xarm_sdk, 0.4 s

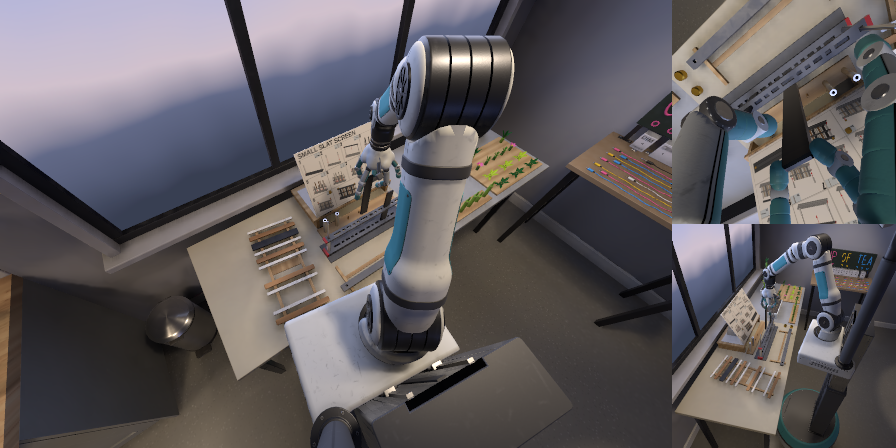R 507 -207 376, 0 0 -100, 99 16 0, 41, tips 0 -23 142, 89 -29 145, 22 22 145, -22 22 145, -89 -29 145. Base. Camera 7 157 1015, 50 -22 -83, -41 -91 0
arm.set_servo_cartesian([507.2, -207.1, 375.8, -179.9, -0.2, 99.3])
arm.set_gripper_position(220)
arm.move_thumb(0.0, -23.4, 142.1)
arm.move_index(89.4, -29.0, 145.1)
arm.move_middle(21.6, 21.8, 144.8)
arm.move_ring(-22.0, 22.0, 144.9)
arm.move_little(-88.9, -29.2, 145.0)
base.move(0.0, 0.0, 0.0)

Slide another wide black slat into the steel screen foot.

arm.set_servo_cartesian([506.8, -207.0, 375.9, -180.0, -0.1, 99.2])
arm.set_gripper_position(141)
arm.move_thumb(0.0, -23.6, 142.9)
arm.move_index(89.1, -28.8, 145.3)
arm.move_middle(14.7, 20.0, 142.9)
arm.move_ring(-15.2, 20.2, 143.3)
arm.move_little(-88.6, -29.0, 145.1)
base.move(-0.1, 0.0, 0.0)
